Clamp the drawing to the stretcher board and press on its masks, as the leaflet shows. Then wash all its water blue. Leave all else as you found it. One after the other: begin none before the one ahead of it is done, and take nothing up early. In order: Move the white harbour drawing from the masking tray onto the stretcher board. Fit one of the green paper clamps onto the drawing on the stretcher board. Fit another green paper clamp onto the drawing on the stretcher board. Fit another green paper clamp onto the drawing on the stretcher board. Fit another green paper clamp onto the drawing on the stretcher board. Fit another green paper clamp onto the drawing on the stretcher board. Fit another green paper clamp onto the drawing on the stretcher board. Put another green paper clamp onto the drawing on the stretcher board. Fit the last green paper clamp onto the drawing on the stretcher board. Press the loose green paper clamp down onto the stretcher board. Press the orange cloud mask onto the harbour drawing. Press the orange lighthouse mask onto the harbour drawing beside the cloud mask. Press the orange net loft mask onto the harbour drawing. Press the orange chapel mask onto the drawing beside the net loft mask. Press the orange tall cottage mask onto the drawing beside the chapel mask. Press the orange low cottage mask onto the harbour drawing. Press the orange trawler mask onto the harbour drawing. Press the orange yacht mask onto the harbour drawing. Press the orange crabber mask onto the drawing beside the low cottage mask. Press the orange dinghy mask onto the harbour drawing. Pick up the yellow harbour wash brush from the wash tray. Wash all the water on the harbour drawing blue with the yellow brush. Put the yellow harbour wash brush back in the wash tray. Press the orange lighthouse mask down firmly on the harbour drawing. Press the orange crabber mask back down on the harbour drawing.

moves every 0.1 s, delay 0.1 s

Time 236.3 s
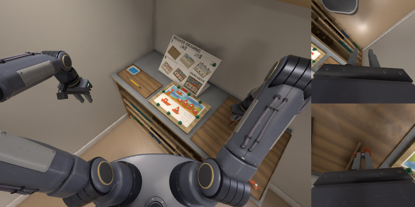C558 R618679337500600500401500517011e584557303 L416629337499600500400499500030e417539265 E500556

R462501507500459500500
R462500506500458500500
R462500507500458500500
R462500507500459500500
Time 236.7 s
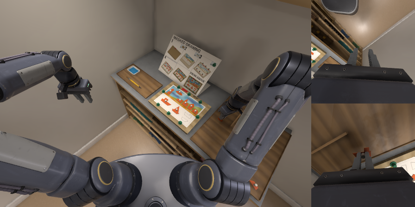C558 R602679340500600500410500456011e581555303 L416629337500600500400500500030e417538265 E500556

R462501507500459501500
R462500507500459501500
R462500507500459500500
R462500506501459500500
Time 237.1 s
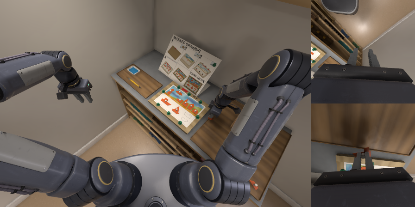C558 R586679343500600500453500412011e578554303 L416629337500600500400500500030e417538265 E500556

R461501506501458500500
R462500507500459500500e489502508
R462500507500459500500e489504509
R463500507500459501500e491504509
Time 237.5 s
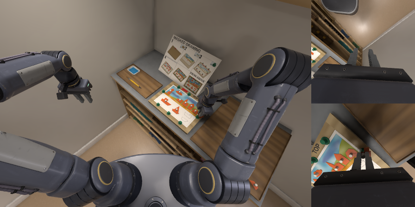C558 R570680347500600500512500401011e574554306 L416629337500600500400500500030e417538265 E500556

R469500505500466501500e494505508
R476500504500474500500
R487500502501485500500
hold
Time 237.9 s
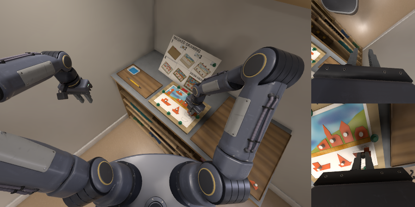C558 R555680350500600500562500421011e571556309 L416630337500600500400500500030e417539265 E500556

hold
hold
hold
hold
R499508499
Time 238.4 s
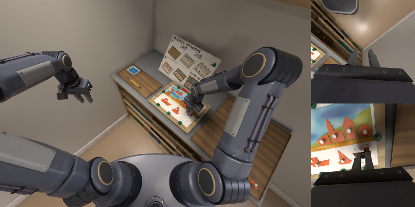C558 R555680350500600500563500422011e571556309 L416629337500600500400500500030e417539265 E500556

R499516498
R499518498
R500514499
R501510499
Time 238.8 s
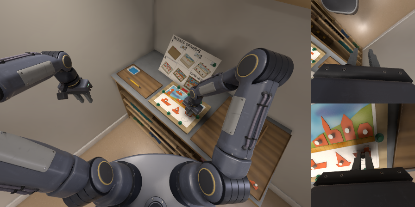C558 R554686349500600500563500422011e569560313 L416629337500600500400500500030e417539265 E500556

R501506499500500500510
R500503499500500500507
hold
R500500499
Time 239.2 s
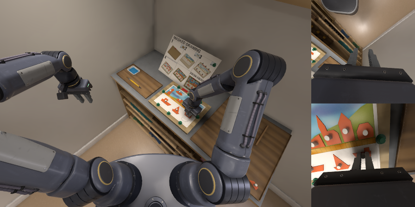C558 R554689349500600500563500422011e569561314 L416629337500600500400500500030e417538265 E500556

hold
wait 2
R500500499
R500501499
R500502499
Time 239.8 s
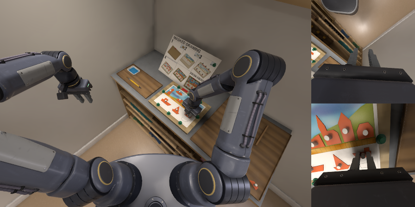C558 R554689349500600500563500422018e569561315 L416629337500600500400500500030e417538265 E500556

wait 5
R501500499
hold
hold
R500499500
hold
hold
R500501498
hold
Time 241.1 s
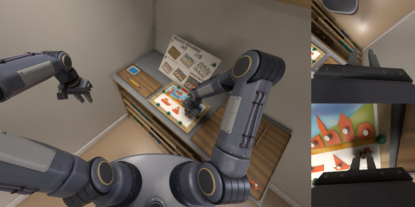C558 R554689349500600500563500422018e569562315 L416629337500600500400500500030e417538265 E500556

hold
R501501499
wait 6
R501500499
hold
R500498499
R500494499
R500485499
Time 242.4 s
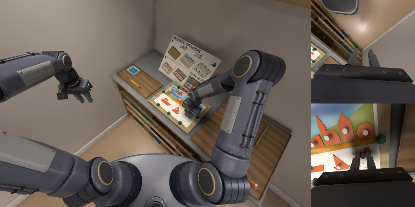C558 R554689349500600500563500422018e569561314 L416629337500600500400500500030e417539265 E500556

R502478497500501500510
R508475489500504500500
R515478479500507500500
R524487467500511500500
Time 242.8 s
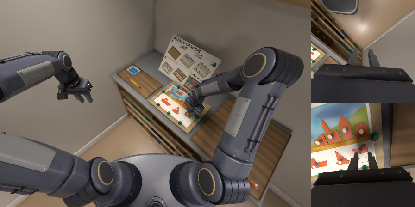C558 R558679345500600500558500419028e572554306 L416629337500600500400500500030e417538265 E500556

R529497458499514500500
R532501455499516500500
R532502454500516500500
R533502453500516500500
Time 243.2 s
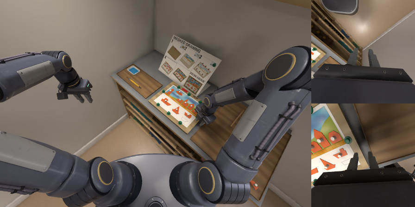C558 R569678329500600500541500409028e576549298 L416629337500600500400500500030e417539265 E500556

R532502454500516500500
R532501454500516500500
R533501453500516500500
R533501454499516500500
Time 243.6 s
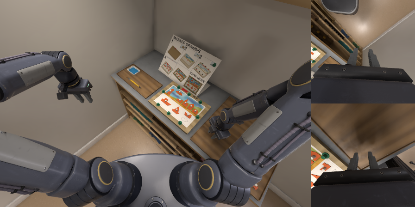C558 R583679310499600500519501402028e583546288 L416629337500600500400500500030e417539265 E500556

R533502454499516499500
R532502454500516499500
R532502454500516500500
R532501455500515500500
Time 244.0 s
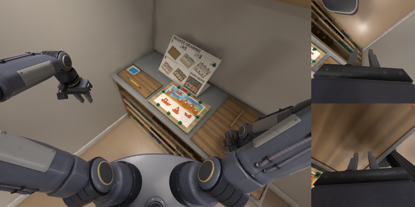C558 R596680290500600500495500400028e590545277 L416629337500600500400500500030e417539265 E500556

R531501456499515500500
R531501455499515500500
R530501456500515499500
R531501455500516499500
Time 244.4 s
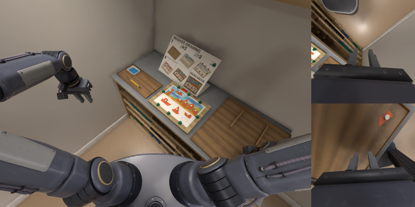C558 R610681272500600500473500404028e597546264 L416629337500600500400500500030e416539266 E500556

R532502455500516500500
R528502459500514500500
R523501465500511500500
R513500478499507500500
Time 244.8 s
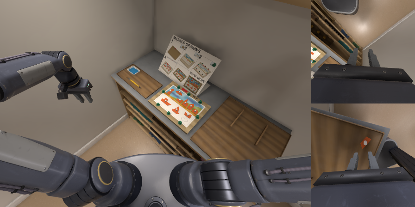C558 R623682253500600501452500413028e602548250 L416629337500600500400500500030e416539266 E500556

hold
hold
R500499500
R501500499
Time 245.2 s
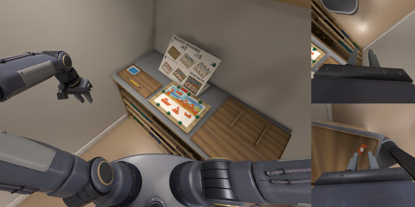C558 R624682251500600500449500414028e602548250 L416629337500600500400500500030e416539266 E500556

R501506499
R501514500
R502518500
R502518500
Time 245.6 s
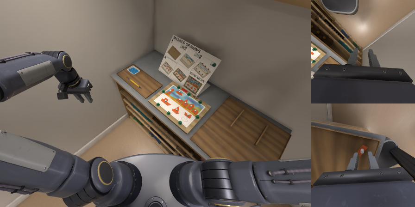C558 R625687251500600500450500414028e607552250 L416629337500600500400500500030e416539266 E500556

R500515500
R499512500
R499508499
hold
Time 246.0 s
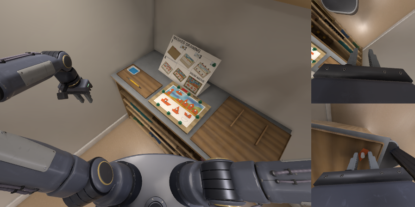C558 R625692251500600500450499414028e611556250 L416629337500600500400500500030e416539266 E500556

hold
R500499499500500500472
hold
hold
hold
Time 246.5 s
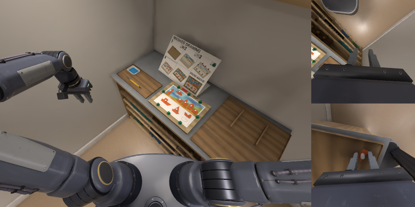C558 R625693251500600500449499414026e611557250 L416629337500600500400500500030e416539266 E500556

hold
hold
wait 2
R499487500
R498475501501501499500e478479502
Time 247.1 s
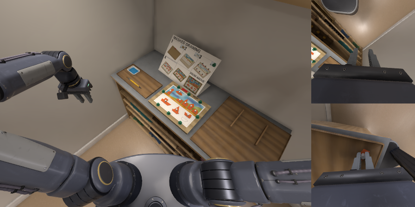C558 R625692251500600500449499414011e611557250 L416629337499600500400499500030e416539266 E500556

R494467506501506499500e470473507
R487468514500512500500e468475511
R478480526500521501500
R470494535500528501500
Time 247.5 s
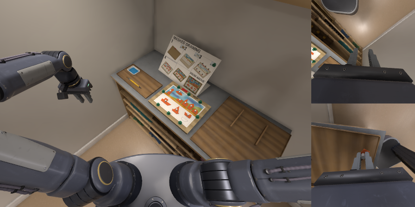C558 R622679256501600500439500421011e598545254 L416629337499600500400499500030e417539266 E500556

R467500538500531500500
R468500536500531500500
R469500535500530500500e490498524
R468500537500531500500e489499526
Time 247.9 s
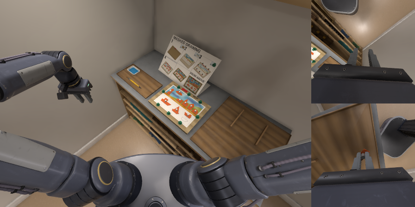C558 R608679271500600500411500455011e593543265 L416629337499600500400499500030e417539266 E500556

R468500537501531500500e487499529
R466500539501532500500e483500533
R464501541501534500500e479501535
R464501542501535500500e473501536
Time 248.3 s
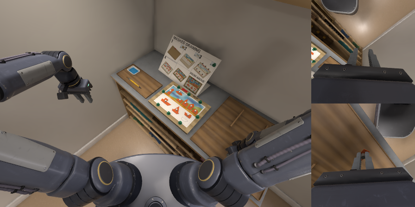C558 R596679285501600500400501494011e588543275 L416629337499600500400499500030e417539266 E500556

R463500542501535501500e467502536
R463500542501536501500e463502533
R463500541501535501500e461503529
R463500542501535500500e459504525
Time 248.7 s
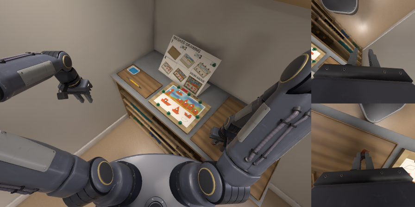C558 R581680303501600500410501544011e574544291 L416629337499600500400499500030e417539265 E500556

R463500542500535500500e457506522
R464501541500535501500e456508519
R464501541501535501500
R464500542501535500500
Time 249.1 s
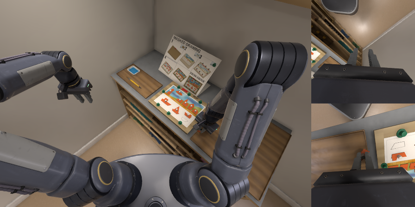C558 R565680321501600499445501583011e555546301 L416629337499600500400499500030e417539265 E500556

R465500540501533500500
R470500534501528501500
R477500527501523501500
R488500514501513500500
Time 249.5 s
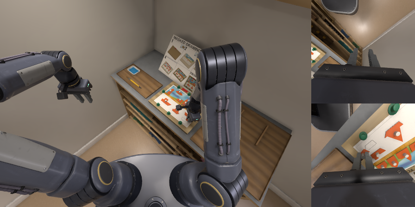C558 R549680340500600500494500600011e532553306 L416629337500600500400500500030e417538265 E500556

hold
hold
hold
hold
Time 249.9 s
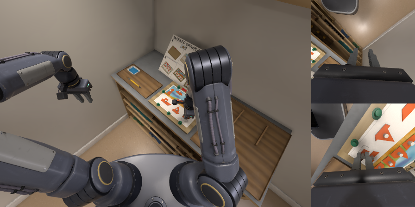C558 R547680342500600500501500600011e531554306 L416629337500600500400500500030e417538265 E500556

hold
R502500499
hold
hold
R501501499
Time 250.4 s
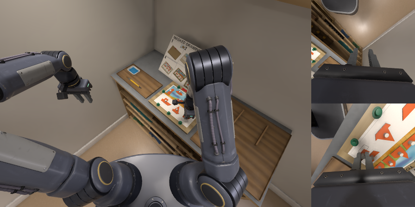C558 R548680342500600500501500600011e531554307 L416629337500600500400500500030e417538265 E500556

R500508499
R499515500500499500500
R500516500
R500513500
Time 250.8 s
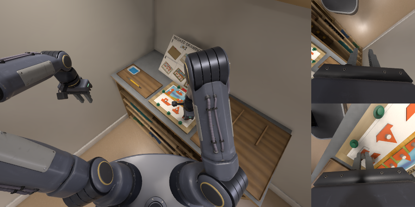C558 R548686342501600500500500600011e532557310 L416629337500600500400500500030e417538265 E500556

R501509499
R501507499500500500510
R501503499500500500507
R500501499
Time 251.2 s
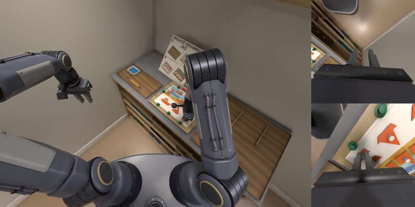C558 R548689342501600500500500600011e532559312 L416629337500600500400500500030e417538265 E500556

hold
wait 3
R501500499
R501501498
hold
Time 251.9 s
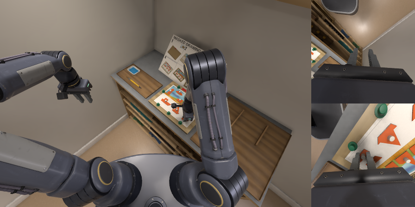C558 R548689342501600500500500600018e533559313 L416629337500600500400500500030e417538265 E500556

hold
R501502499
hold
hold
R501501499
hold
R501500499
R501499499
hold
hold
hold
R500500499
R500501499
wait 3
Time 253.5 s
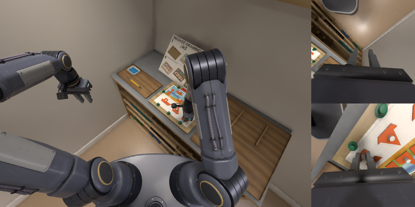C558 R548689342501600500500500600018e532559313 L416629337500600500400500500030e417538265 E500556

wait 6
R501500499
R501498499
R501495499
R500486499
R500477499500499501510
R503466499500496501500
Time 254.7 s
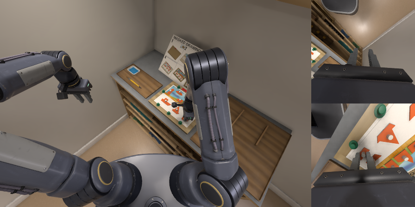C558 R548685342501600500500500600018e532558311 L416629337500600500400500500030e417538265 E500556

R509460498500490500500
R519457496500476500500
R529456495500464500500
R535455494500458500500
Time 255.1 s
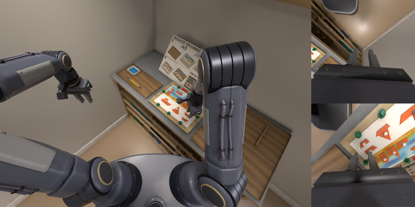C558 R555666341500600501467499594028e541544296 L416629337500600500400500500030e417539265 E500556

R534456494499457500500
R534456494500457499500
R535455494500456499500
R535455494500456500500
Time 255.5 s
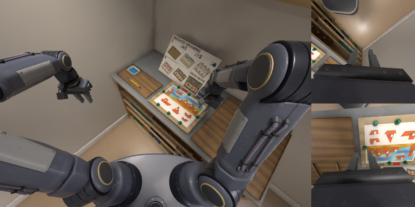C558 R569647339500600501417500556028e558536281 L416629337500600500400500500030e417539265 E500556

R534456494499457500500
R530461495500462499500
R522471496500472499500
R512483498500484500500
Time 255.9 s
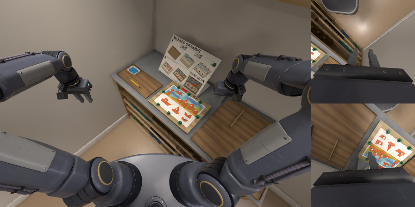C558 R580632337500600501400500510028e568535270 L416629337500600500400500500030e417539265 E500556

R504494499499494500500
hold
hold
hold
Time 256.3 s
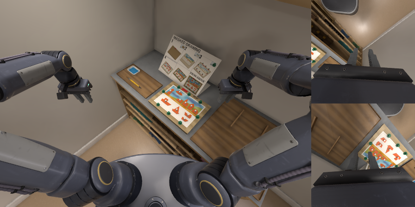C558 R583629337500600500400500500028e570535268 L416629337500600500400500500030e417539265 E500556

hold
hold
R499500499
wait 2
R500499499
hold
B500501498
B500505490
B500510479
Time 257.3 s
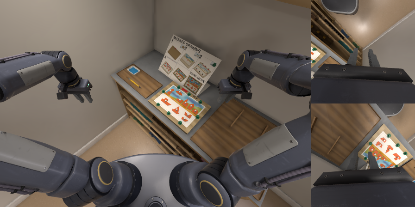C558 R582629337500600500400500500028e570535268 L416629337500600500400500500030e416539266 E500556

B499515467
B499520457
B500525446
B500528437
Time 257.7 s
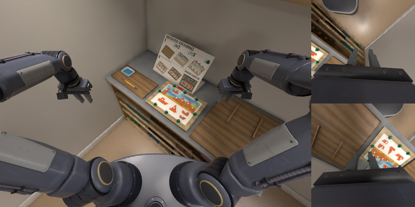C558 R582629337500600500400500500028e570535268 L416629337499600500400499500030e416539265 E500556

B500531432
B500534426
B501535423
B501536420
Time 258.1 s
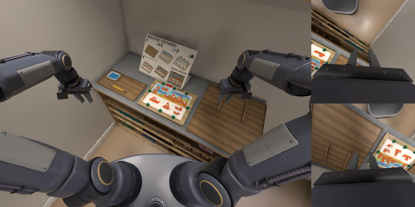C558 R582629337500600500400500500028e570535269 L416629337500600500400500500030e417539265 E500556

B500537419
B500536421
B500534426
B500532430
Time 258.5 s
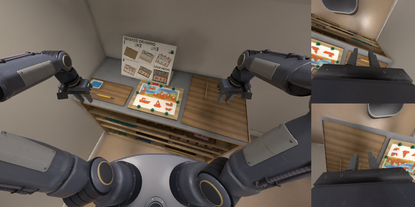C558 R582629337500600500400500500028e569535267 L416629337500600500400500500030e416539268 E500556

B500528438
B500525444
B500520455
B500516464
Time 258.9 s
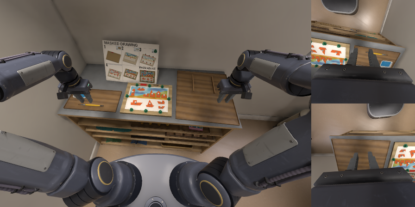C558 R582629337500600500400500500028e570535268 L416629337500600500400500500030e417539266 E500556

B500511476
B500506488
hold
hold
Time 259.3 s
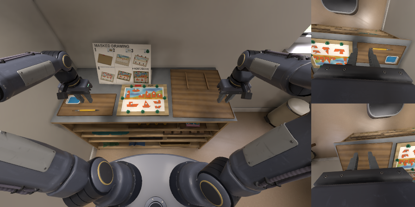C558 R582629337500600500400500500028e570535268 L416629337500600500400500500030e417539265 E500556

R500500501500500501500 L500500499500499500497
R494500509500500505500 L495506502501494500500
R488500519500500510500 L489514506501487501500
R484500527500500514500 L484522510501481501500
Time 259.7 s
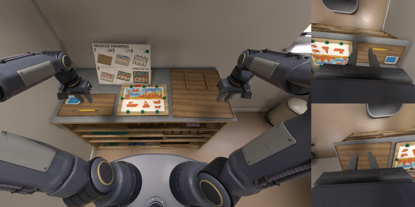C558 R580630340495600500400495500028e569535273 L415631338499600500400499494029e416539268 E500556

R482500532500500516500 L481527513502477502500
R481500534501500517500 L480528513502474502500
R481499534501500518500 L480528513502474502500
R480499534501500518500 L479529512502474502500
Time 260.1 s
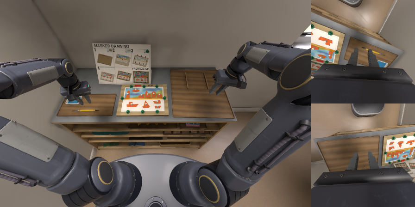C558 R573630354472596500404472500028e568541288 L407643343497600501409498459027e413543277 E500556

R481499533500500518500 L479528512502474502500
R481498534500500518500 L479528513502474502500
R482498532501500517500 L480527513502475502500
R483498529501500515500 L479528512503474502500
